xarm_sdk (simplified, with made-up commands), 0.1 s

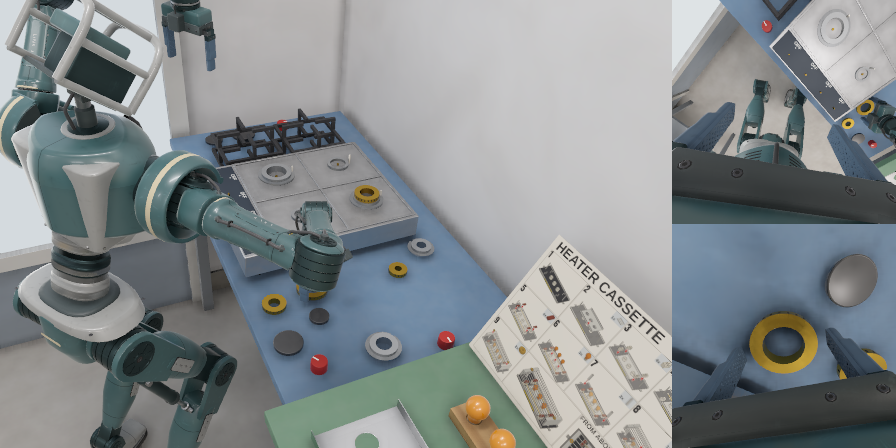R 273 -388 28, -1 0 -100, -98 -19 1, 94. L 352 22 462, 0 0 -100, 0 -100 0, 110. Base. Camera -634 -951 1066, 68 38 -62, 53 -85 6
right.set_servo_cartesian([272.8, -387.5, 28.0, 179.7, 0.0, -79.3])
right.set_gripper_position(729)
left.set_servo_cartesian([352.0, 22.2, 461.8, 180.0, 0.0, 0.0])
left.set_gripper_position(850)
base.move(0.0, 0.0, 0.0)

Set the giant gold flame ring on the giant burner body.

right.set_servo_cartesian([272.9, -387.3, 21.2, 179.7, 0.0, -79.2])
right.set_gripper_position(513)
left.set_servo_cartesian([351.9, 22.2, 461.8, 180.0, 0.0, 0.0])
